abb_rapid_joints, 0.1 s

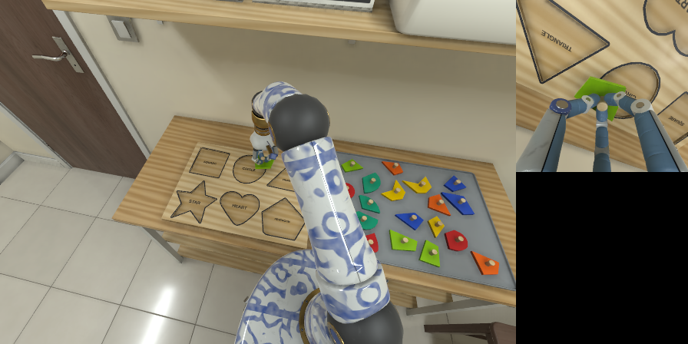R joints -35 50 -12 80 12 52 -70, 547 253 835, -1 -1 -100, 0 100 -1, 8, tips 0 -12 146, 11 6 146, -10 5 146. Torso joints 513. Base. Camera 11 165 1527, 56 11 -82, 20 -98 0
MoveAbsJ [-35.2,50.1,-12.2,80.2,11.9,51.8,-70.2], vmax, fine, tool0;
g_MoveTo 7.8;
Set_thumb [0.0,-12.1,145.6];
Set_index [11.0,5.9,145.8];
Set_middle [-9.7,5.4,145.7];
Set_torso [513.3];
Set_base [0.0,0.0,0.0];

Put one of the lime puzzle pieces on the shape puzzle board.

MoveAbsJ [-37.8,55.8,-10.5,68.4,10.3,57.0,-69.0], vmax, fine, tool0;
g_MoveTo 0.0;
Set_thumb [0.0,-6.1,142.9];
Set_index [1.2,0.6,140.1];
Set_middle [0.0,0.0,140.0];
Set_base [0.0,0.2,0.0];
